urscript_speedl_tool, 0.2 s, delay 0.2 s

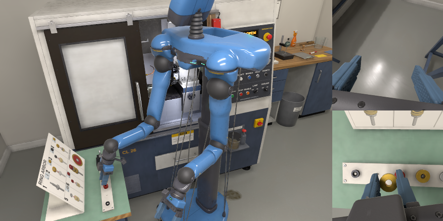R -391 976 904, -32 93 -18, -47 1 88, 32. L -51 942 621, -46 72 -52, -57 21 80, 94. Base. Camera 1068, -2 52 86, 100 5 0

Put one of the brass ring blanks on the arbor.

speedl(in_tool([-0.011, 0.228, -0.047, -0.03, 0.00, 0.14]), a=5) # right
rq_move(255) # right
speedl(in_tool([0.000, 0.000, 0.000, 0.00, 0.00, 0.00]), a=5) # left
rq_move(0) # left
set_base([0.000, 0.000, 0.00])
